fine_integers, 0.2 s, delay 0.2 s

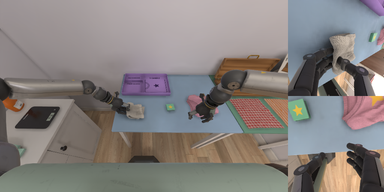R 394 -329 889, 0 1 -100, -2 -100 -1, 56, tips 0 -37 145, 23 36 146, 0 37 146, -23 37 146. L 485 119 826, 0 -59 -81, -1 -81 59, 1, tips 0 9 141, 23 -15 147, 0 -10 148, -23 -14 146. Base. Head 0 52. Camera 130 -1 1443, 62 0 -79, 0 -100 0
39380,-32869,88895,-31363,238,-62,5646,0,-3748,14530,2303,3639,14619,0,3667,14633,-2303,3656,14634,48521,11908,82586,25160,-135,14,121,0,896,14077,2303,-1474,14652,0,-995,14825,-2303,-1421,14629,0,0,0,-15,9013

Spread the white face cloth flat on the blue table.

39386,-32861,88897,-31358,236,-63,5581,0,-3741,14538,2303,3605,14616,0,3668,14627,-2303,3621,14630,48508,13167,81577,25157,-139,15,0,0,-530,13214,2303,-1372,14625,0,950,13926,-2303,-1431,14624,-3,4,1,-23,9012
